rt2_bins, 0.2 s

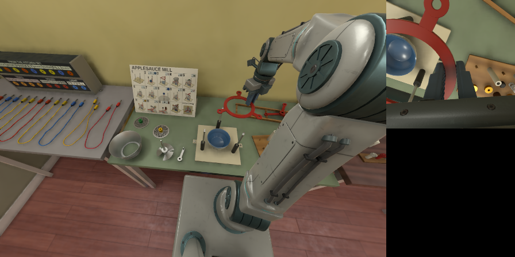R 481 -54 235, 1 0 -100, 50 -87 1, 14. Base. Camera -4 159 651, 58 7 -81, 12 -99 0

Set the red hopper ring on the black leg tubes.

0 101 153 130 127 128 138 255 128 128 128
